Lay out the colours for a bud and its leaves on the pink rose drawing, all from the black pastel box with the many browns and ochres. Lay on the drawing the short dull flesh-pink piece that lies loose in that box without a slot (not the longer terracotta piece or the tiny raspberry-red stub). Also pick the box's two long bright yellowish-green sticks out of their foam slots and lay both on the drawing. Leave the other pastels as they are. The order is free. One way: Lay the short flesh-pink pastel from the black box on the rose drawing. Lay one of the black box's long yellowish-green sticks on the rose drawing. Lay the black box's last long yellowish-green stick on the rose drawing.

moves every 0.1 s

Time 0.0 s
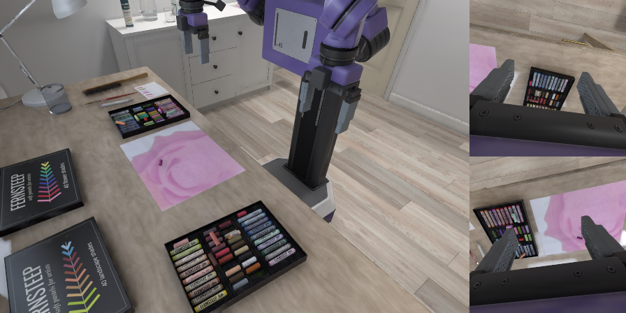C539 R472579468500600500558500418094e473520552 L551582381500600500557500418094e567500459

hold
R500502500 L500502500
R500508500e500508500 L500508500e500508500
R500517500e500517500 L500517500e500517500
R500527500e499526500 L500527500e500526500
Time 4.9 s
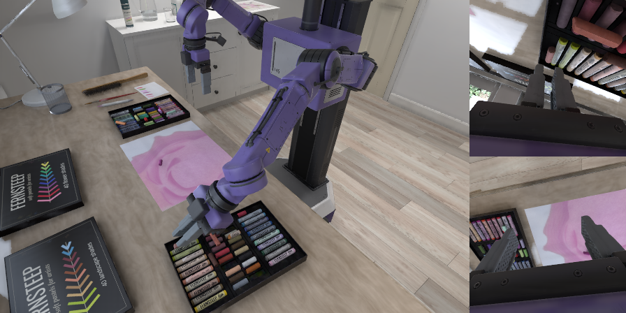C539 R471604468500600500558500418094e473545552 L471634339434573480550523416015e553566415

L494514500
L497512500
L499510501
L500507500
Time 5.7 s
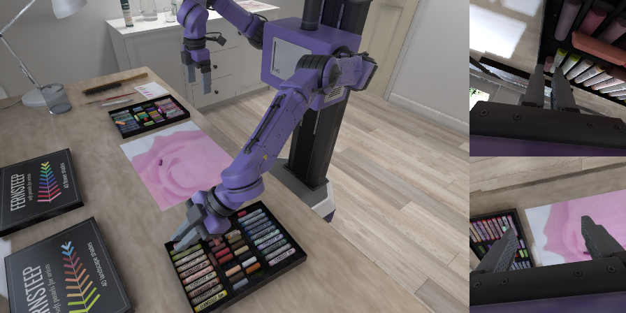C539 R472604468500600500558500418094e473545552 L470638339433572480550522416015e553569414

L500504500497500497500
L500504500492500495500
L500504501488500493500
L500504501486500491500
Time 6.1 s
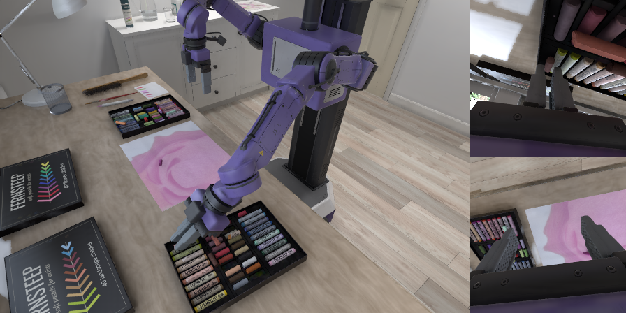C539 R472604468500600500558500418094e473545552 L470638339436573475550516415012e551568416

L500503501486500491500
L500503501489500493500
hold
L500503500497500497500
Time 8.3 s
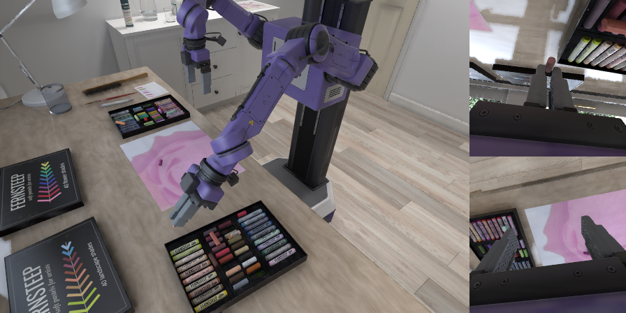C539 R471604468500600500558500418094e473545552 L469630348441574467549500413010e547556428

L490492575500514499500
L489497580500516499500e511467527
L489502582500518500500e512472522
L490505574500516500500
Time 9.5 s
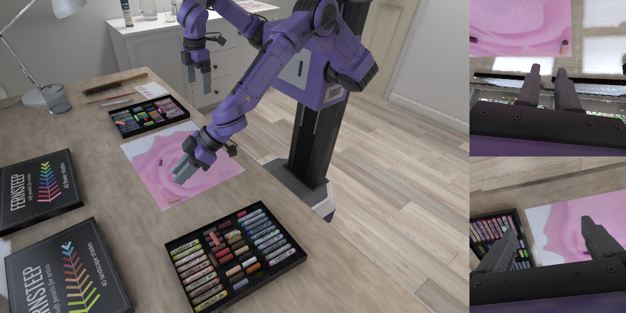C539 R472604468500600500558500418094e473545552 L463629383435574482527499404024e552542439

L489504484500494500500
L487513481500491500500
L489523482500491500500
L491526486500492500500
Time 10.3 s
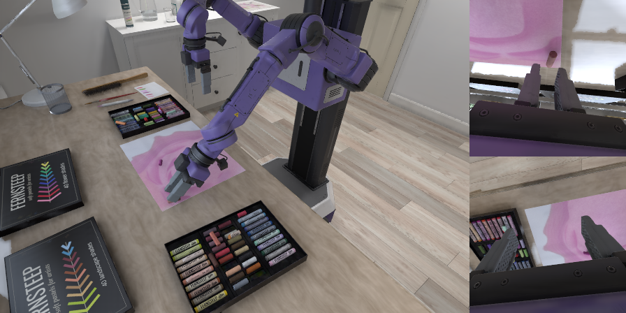C539 R472604468500600500558500418094e473545552 L459639376438574475538500407024e545551437

L500511500
L499508500
hold
hold
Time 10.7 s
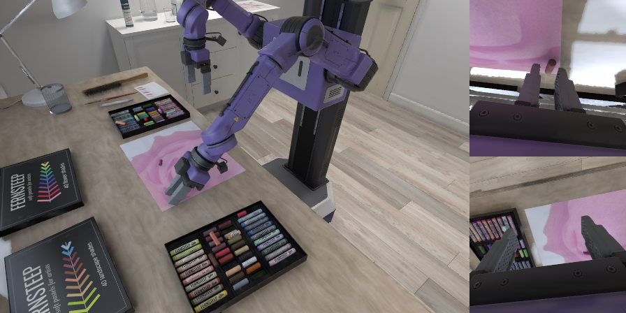C539 R472604468500600500558500418094e473545552 L459641376438574475538500407024e545553435

hold
hold
L501500500500500500484
hold
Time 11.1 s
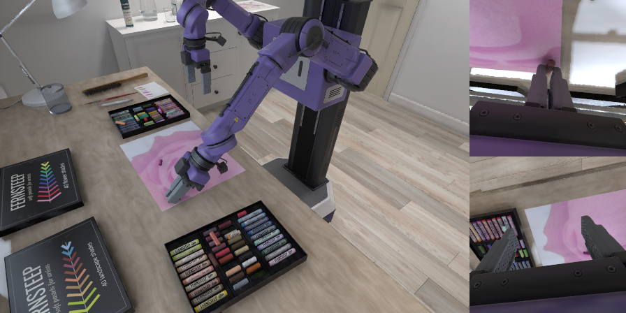C539 R472604468500600500558500418094e473545552 L459642376438574475538500407010e545553435

hold
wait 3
L500496500
L500491501
L500484502
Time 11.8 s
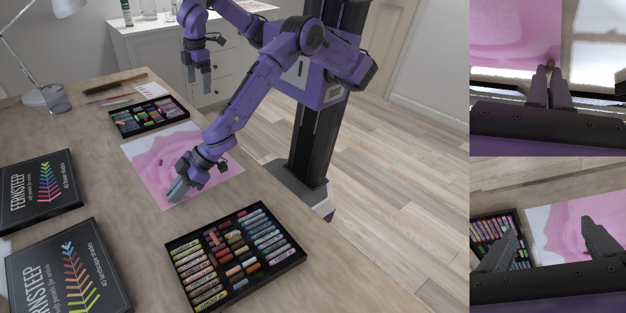C539 R471604468500600500558500418094e473545552 L459641376438574475538500407010e545553435

L500479505
L501474514500502500500e503483518
L501472525500505500500
L503477540500509500500
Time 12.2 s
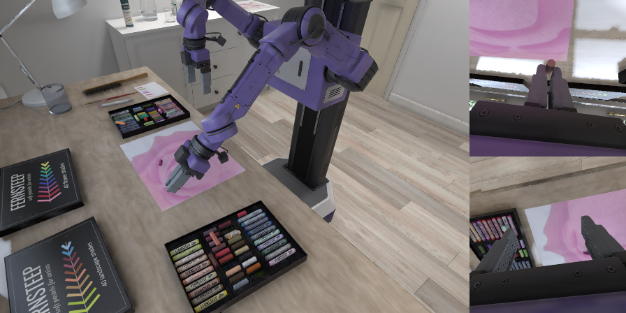C539 R471604468500600500558500418094e473545552 L459633380437574476535500407010e546548440

L503483552500512500500
L504495558500514500500
L503504557501514500500
L503513551501513500500e513490494
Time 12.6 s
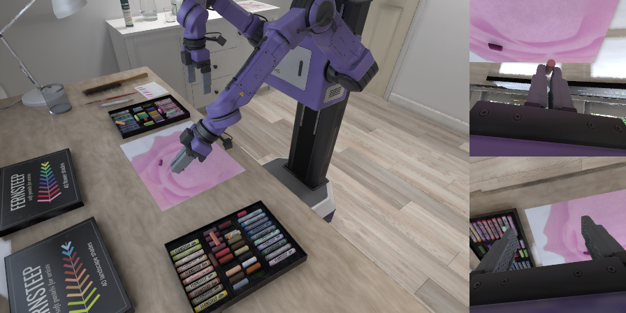C539 R472604468500600500558500418094e473545552 L460631396435574484523500403010e551541443

L502519543501510500500
L502523532500507500500
L502524523500505500500
L502521514
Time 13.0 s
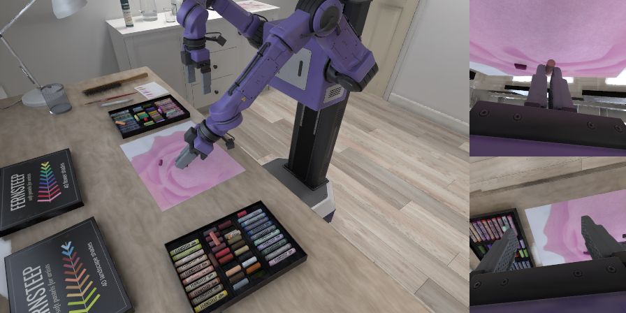C539 R471604468500600500558500418094e473545552 L460637406434574489516500401010e554540438

L501517507
L501511503
hold
hold
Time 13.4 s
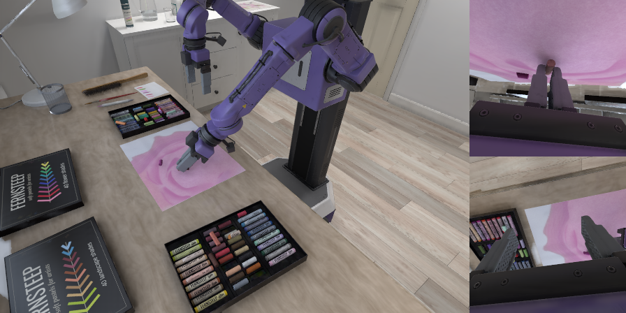C539 R471604468500600500558500418094e473545552 L460641407433574490514500401010e555543432

hold
hold
L500500500500500500509
hold
hold
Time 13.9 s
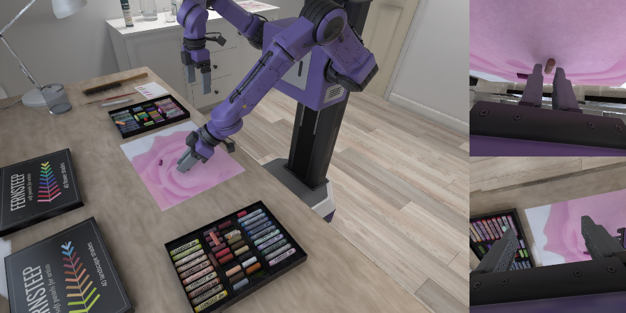C539 R472604468500600500558500418094e473545552 L461641408433574490514500401019e555543432

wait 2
L500495500
L500490499
L501483496
L503479490
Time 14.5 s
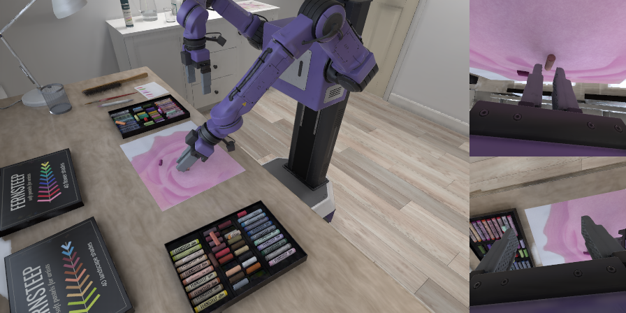C539 R472604468500600500558500418094e473545552 L461639407433574491514500401019e555541435

L505477479502498500500
L508477467504497501481
L510478454508494502500
L513481444511491504500e507504483
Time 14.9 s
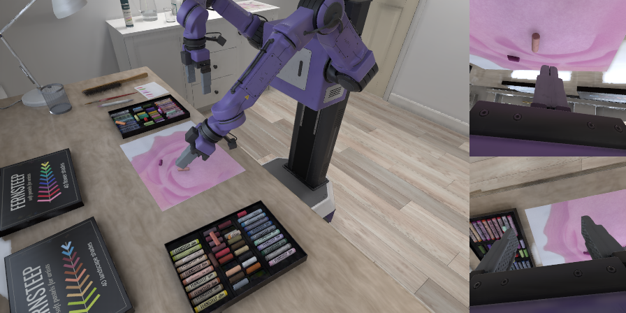C539 R471604468500600500558500418094e473545552 L462632400433574491517503401000e555539438

L515484436514489505500
L516488433516487506500
L516491431518486506500
L515493431518485506500
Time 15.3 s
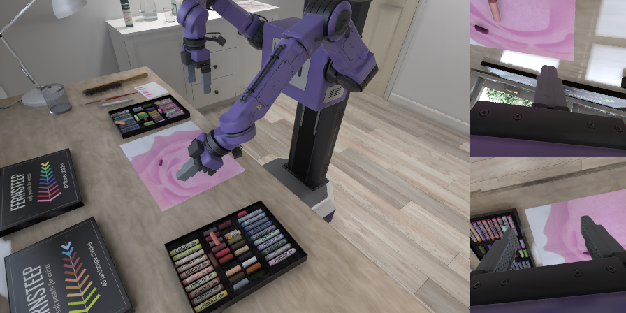C539 R472604468500600500558500418094e473546552 L467628380430571494528520406000e558542429

L516496431518485506500
L515498433517486506500e506529465
L515501437515488505500
L514503442513489505500
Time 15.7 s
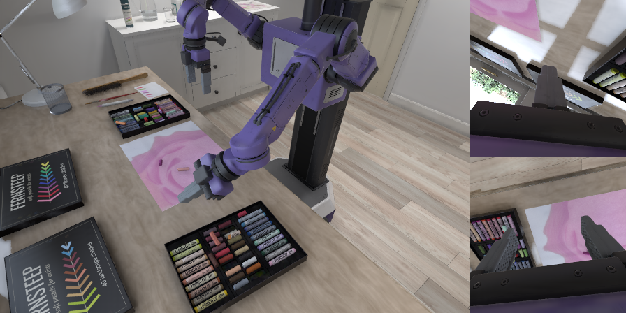C539 R472604468500600500558500418094e473545552 L471627360426568497539538416000e560550418

L512506450510492504500
L510508458508493503500
L507511468
L505512477
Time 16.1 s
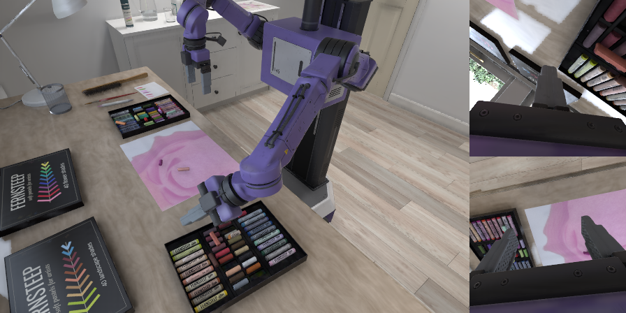C539 R472604468500600500558500418094e473545552 L475629346424565497544548424000e561560411

L503510486
hold
hold
hold
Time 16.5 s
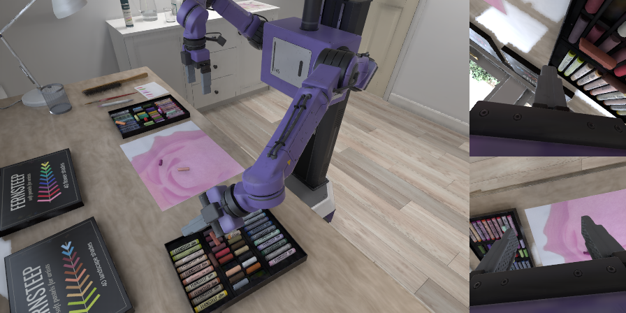C539 R472604468500600500558500418094e473545552 L475632343424565497544548424000e561565409

hold
L494503497500499500500
L488506493
L484510492
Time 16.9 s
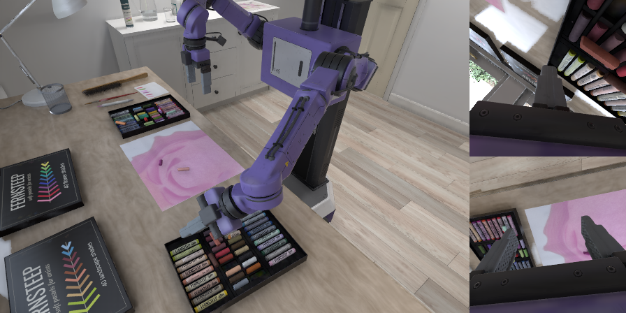C539 R472604468500600500558500418094e473545552 L474632342424565497545548425000e561566408

L486513492
L490514495
L495513497
L498510499
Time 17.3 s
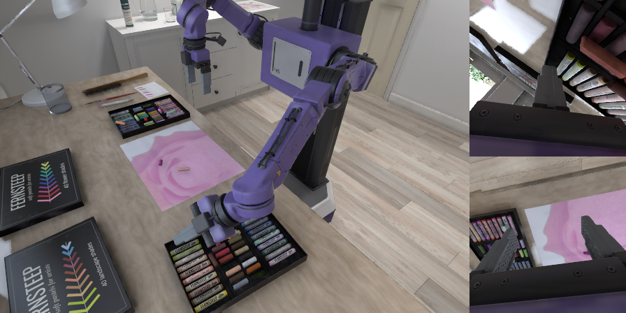C539 R472604468500600500558500418094e473545552 L471636340424565497545548425000e558575408

L500508499
L501506499498500499500
L501504499495500497500
L500503500491500495500
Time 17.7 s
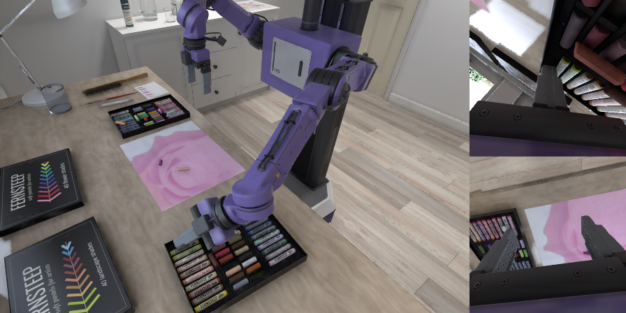C539 R472604468500600500558500418094e473545552 L471638340425566495546546424000e558576407

L500502501489500494500
L500502501491500495500
hold
hold
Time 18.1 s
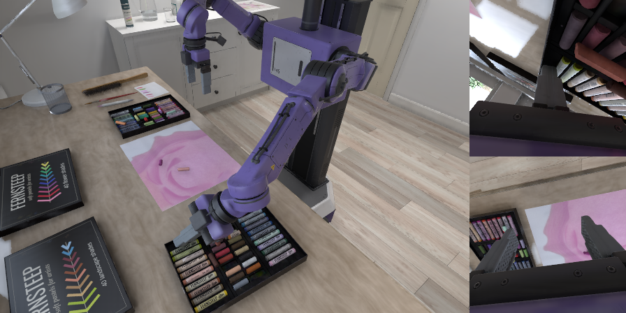C539 R472604468500600500558500418094e473545552 L471638340428569489548537420000e556572410

L500501500499500499500
hold
hold
L500501500500500499510
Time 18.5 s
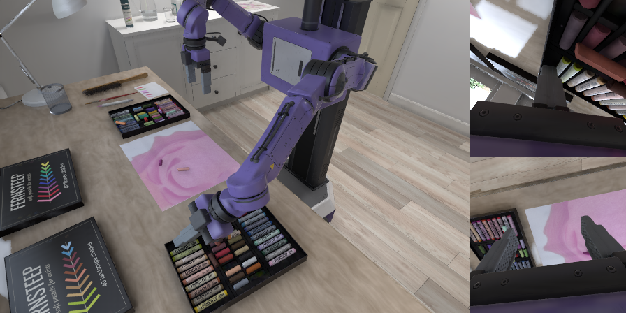C539 R472604468500600500558500418094e473545552 L471638340429569488548536420000e556571410

L500501500500500500507
L501501499500500499500
L501501500496500498500
L500500500492500495500
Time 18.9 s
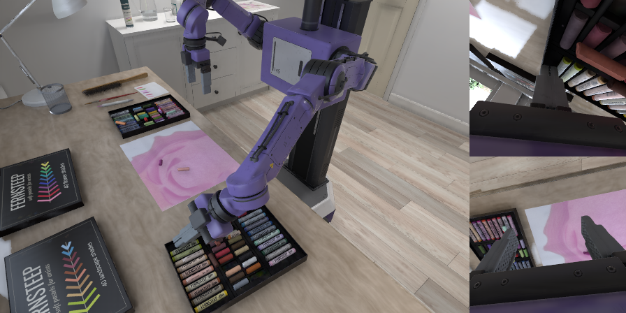C539 R472604468500600500558500418094e473545552 L470638340429569487548534419001e556571410

L500499500488500493500
L500499500487500492500
L500499501487500492500
L500499500487500492500e487489519
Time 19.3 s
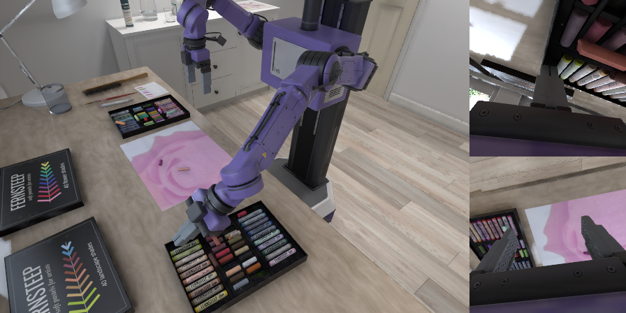C539 R472604468500600500558500418094e473545552 L470638340435572478550520416001e553567414

L500499500487500492500
L500499500487500492500
L500499500490500493500
L500499500493500495500
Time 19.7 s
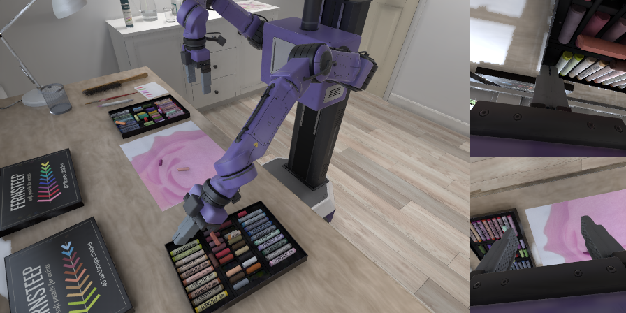C539 R471604468500600500558500418094e473545552 L470637340441574468551504414001e549565420

L501499499
hold
L502499498
L502499497
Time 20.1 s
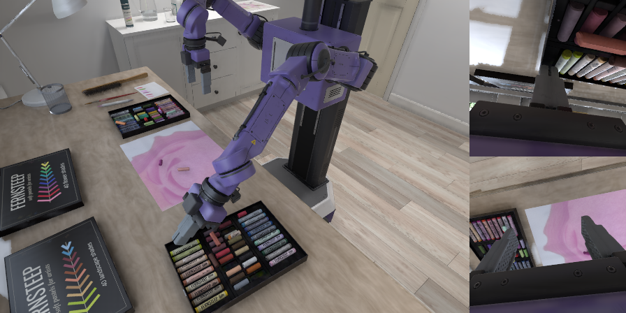C539 R471604468500600500558500418094e473545552 L471637340442574467551502414002e548564421

L502500496
L503501496
L503501496
hold
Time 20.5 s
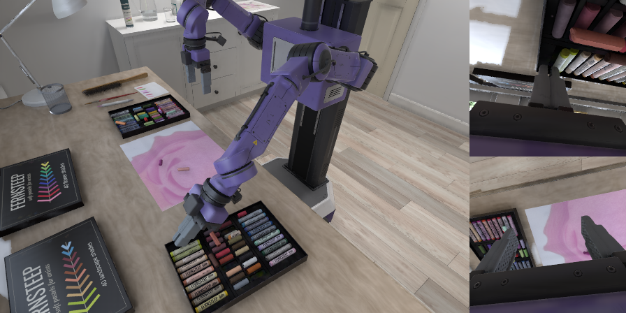C539 R472604468500600500558500418094e473545552 L471636339442574467551502414004e549564420

L502502497
hold
L501501498
L501499499
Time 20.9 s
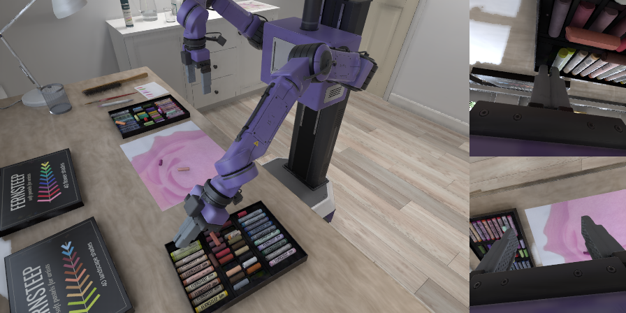C539 R472604468500600500558500418094e473545552 L472636338442574467551502414004e549565420

L501497500
L500496500
L500495500
hold
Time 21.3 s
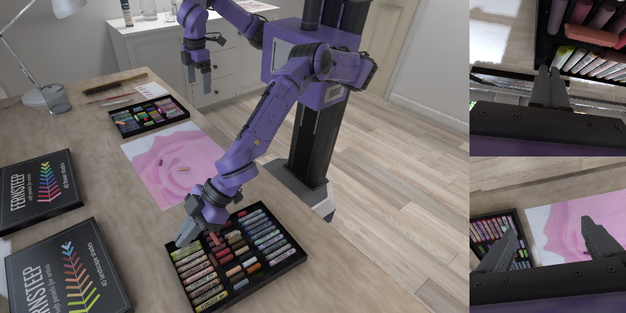C539 R472604468500600500558500418094e473545552 L472635338442574467552502414004e549564420

hold
hold
hold
hold
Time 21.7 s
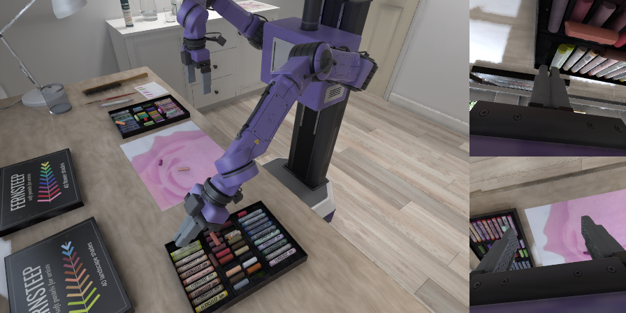C539 R472604468500600500558500418094e473545552 L472635338442574467551502414004e549564420

hold
hold
hold
hold
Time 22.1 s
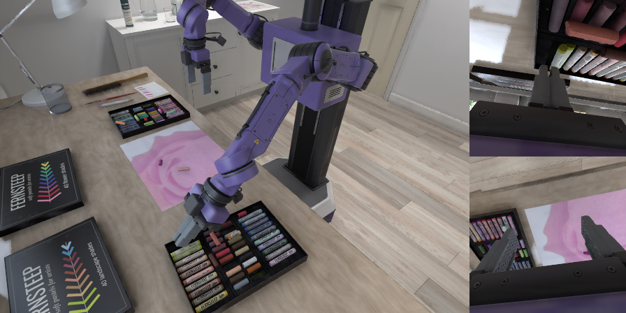C539 R472604468500600500558500418094e473545552 L472635338442574467551502414004e549564420

hold
hold
hold
hold
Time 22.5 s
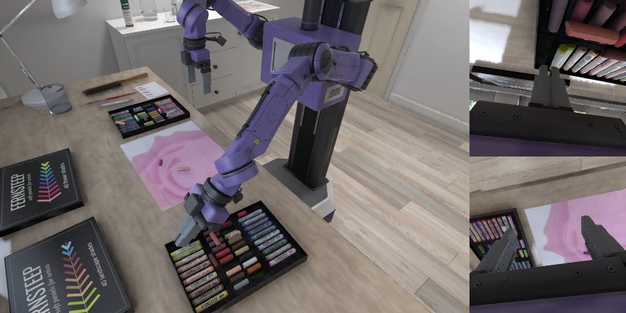C539 R472604468500600500558500418094e473545552 L472635338442574467551502414004e549564420

L501500497499500500512
L502500495
L503501493498500499500
L503503494
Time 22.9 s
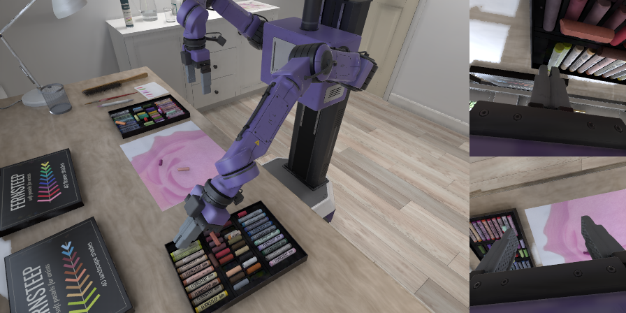C539 R472604468500600500558500418094e473545552 L472635337442574466551501414004e549564420

L502505495
L501507497
L500507499
L500506500
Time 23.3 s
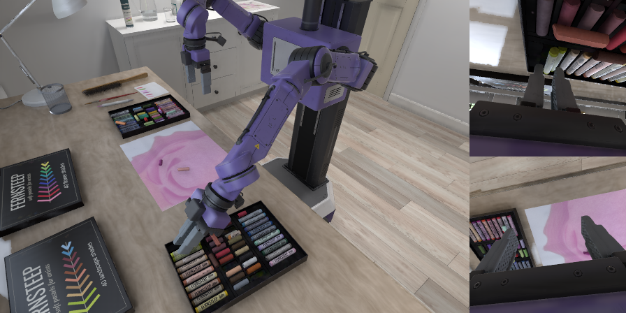C539 R472604468500600500558500418094e473545552 L473637336443574466551500414016e549566419

hold
hold
hold
hold
L500500500500500500493
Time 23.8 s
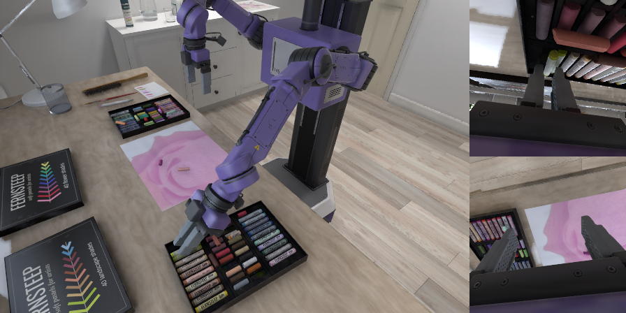C539 R472604468500600500558500418094e473545552 L473638336443574466551500414016e549566419

hold
hold
hold
L500500500500500500497
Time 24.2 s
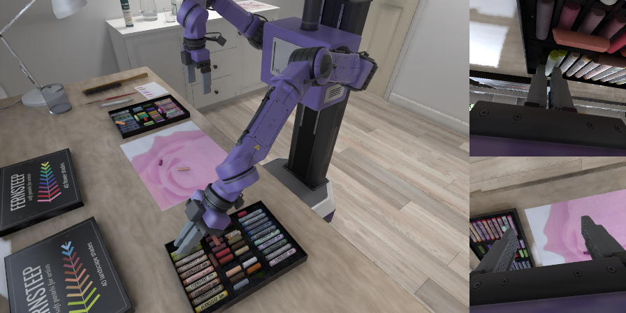C539 R472604468500600500558500418094e473545552 L473638336443574466551500414010e549566419

L500500500500500500507
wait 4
L500496500
L500492500
L500484504
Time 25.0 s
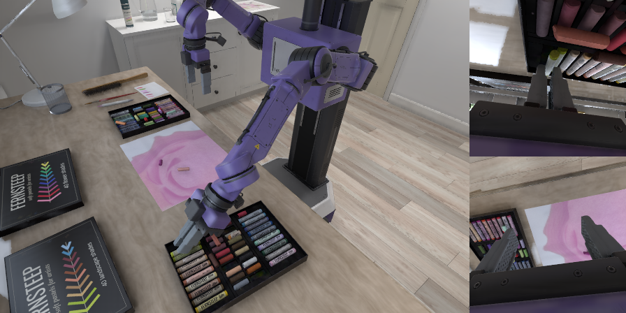C539 R471604468500600500558500418094e473545552 L473637336443574466551500414010e549566419

L499479510
L497476522500501500500
L494476536500503500500e498467525
L491480551500506500500e500462531
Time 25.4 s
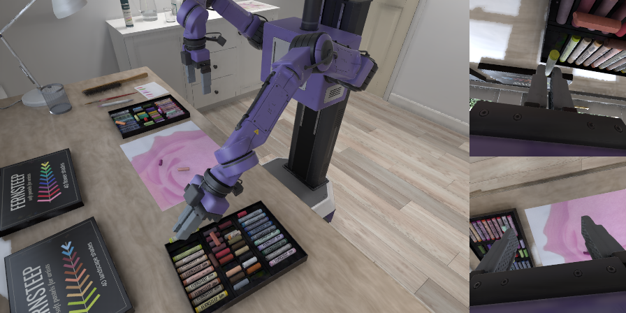C539 R472604468500600500558500418094e473545552 L472630342442574466550500414010e549559423

L490486563500509500500e503461533
L489492572500512500500
L488498576500514499500
L488503579500516499500
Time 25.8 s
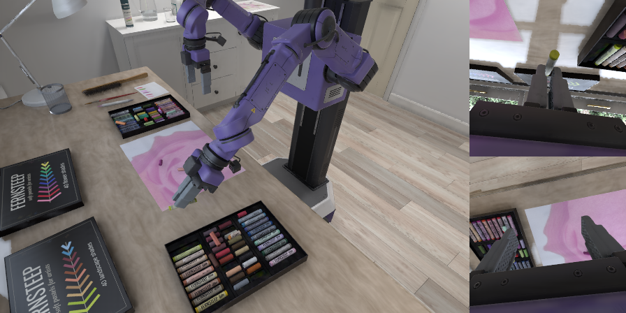C539 R472604468500600500558500418094e473546552 L468627363438574473540500408010e551548432

L488508579501516499500
L488512576501516500500
L489515571501514500500e507488508
L490518562500511500500
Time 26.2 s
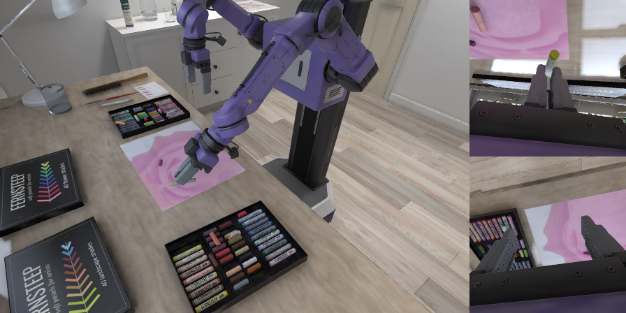C539 R472604468500600500558500418094e473546552 L464631385435574483525500403010e554542436

L492520553500508500500
L494522542500505500500
L496522531
L497520520
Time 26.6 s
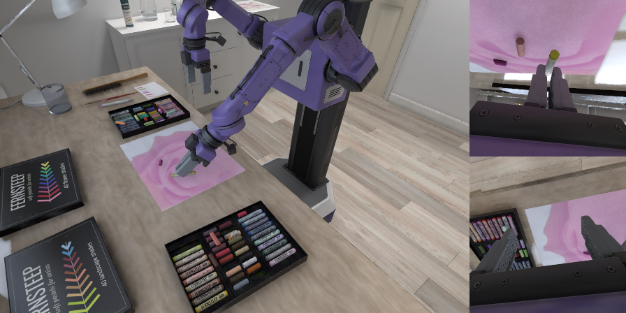C539 R472604468500600500558500418094e473546552 L462637398434574486520500402010e555541435

L499517512
L499511506
hold
hold
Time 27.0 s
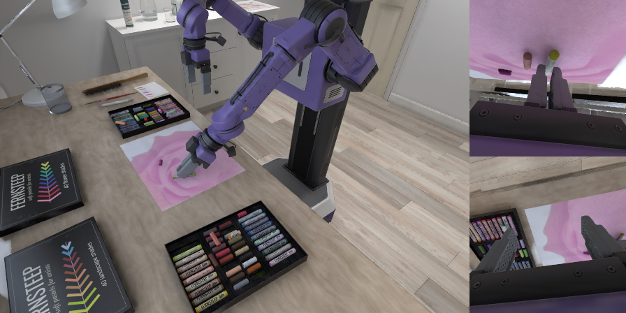C539 R472604468500600500558500418094e473546552 L462641400434574487520500402010e555543431

hold
hold
L500499500500500500510
L500499500500500500509
hold
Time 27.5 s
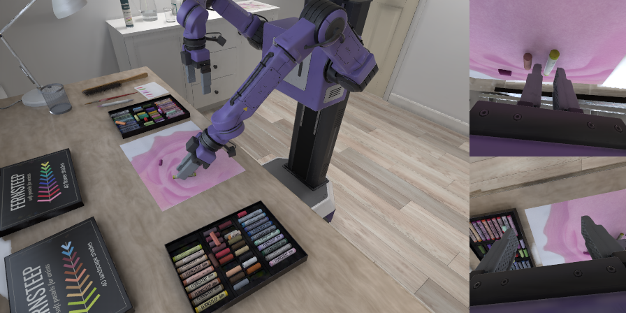C539 R472604468500600500558500418094e473546552 L462641400434574487520500402020e555543431

L500500500
L500499500
L500495500
L500490499
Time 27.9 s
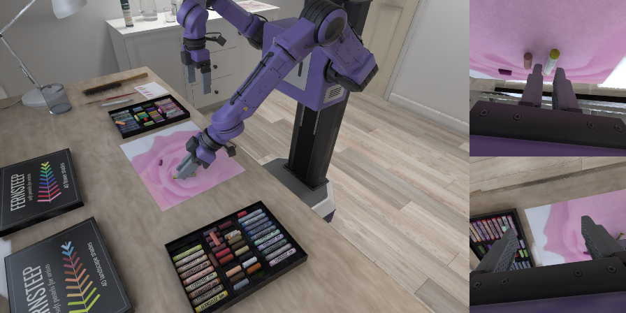C539 R472604468500600500558500418094e473546552 L462641400434574487520500402019e555543431

L501483496
L503478490
L505475478501499500500
L509476464502496501490e500494509
